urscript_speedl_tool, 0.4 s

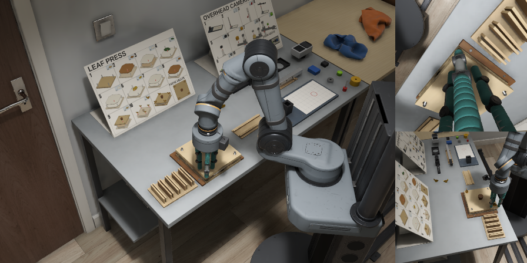R 40 1197 1005, 0 100 1, -85 0 -53, 36. Base. Camera 2057, 1 71 71, 100 -1 0

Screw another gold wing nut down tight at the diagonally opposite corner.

speedl(in_tool([0.000, 0.000, 0.000, 0.00, 0.01, -0.09]), a=5)
rq_move(239)
set_base([0.000, 0.000, 0.000])
